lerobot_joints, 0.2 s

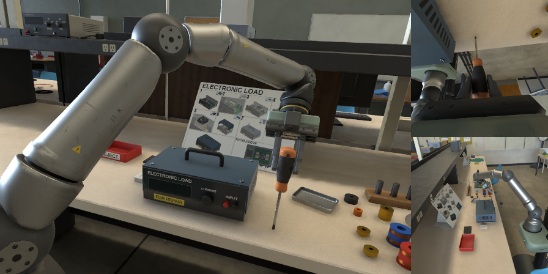R joints 29 37 -15 71 -17 104 -42, 373 -374 162, -65 2 -76, -3 -100 0, 33. Torso joints 442. Base. Camera -194 -362 388, 91 28 -30, 31 -95 6
{"j1.pos": 29.2, "j2.pos": 36.6, "j3.pos": -15.4, "j4.pos": 70.7, "j5.pos": -17.5, "j6.pos": 104.2, "j7.pos": -42.0, "grip.pos": 30, "t1.pos": 442.2, "forward.pos": 0.0, "left.pos": 0.0, "turn_left.pos": 0.0}

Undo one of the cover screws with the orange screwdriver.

{"j1.pos": 30.7, "j2.pos": 32.7, "j3.pos": -14.4, "j4.pos": 74.6, "j5.pos": -13.9, "j6.pos": 98.0, "j7.pos": -41.7, "grip.pos": 29, "t1.pos": 442.0, "forward.pos": -0.1, "left.pos": 0.0, "turn_left.pos": 0.0}
